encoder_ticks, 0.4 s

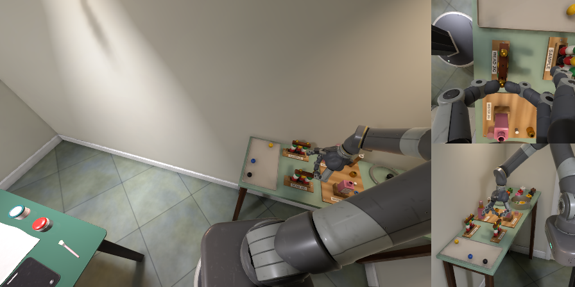R joints 85 45 40 105 -38 54 -27, 396 -384 143, 8 19 -98, 92 -39 0, 8, tips 0 -19 159, 30 100 174, 0 13 161, -30 100 174. Torso joints 891. Base. Camera 16 149 895, 62 -6 -78, -10 -100 0
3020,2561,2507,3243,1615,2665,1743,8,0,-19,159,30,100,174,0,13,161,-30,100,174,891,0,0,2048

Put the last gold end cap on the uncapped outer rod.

3010,2573,2497,3244,1613,2649,1754,0,0,-15,156,30,100,174,0,7,158,-30,100,174,891,0,0,2048
